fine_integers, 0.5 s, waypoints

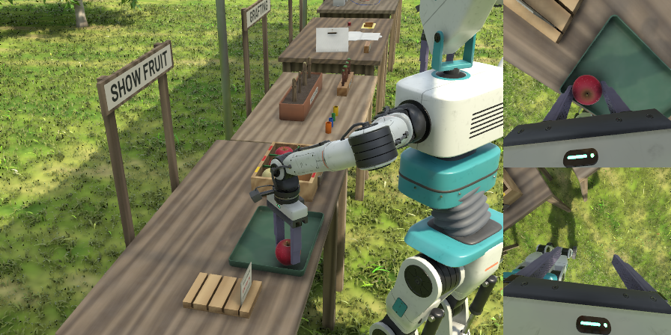R 377 -341 326, 0 0 -100, 0 -100 0, 128. L 148 510 38, 0 0 -100, 99 -11 0, 66. Base. Camera -846 1275 926, 74 -50 -45, -57 -82 -4
37669,-34081,32618,-31412,4,2,12800,14762,51027,3806,23410,20950,-60,6643,0,0,0

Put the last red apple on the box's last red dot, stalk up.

37669,-34079,32619,-31412,3,1,12800,15789,50300,11452,23423,20948,-49,6077,1,1,0
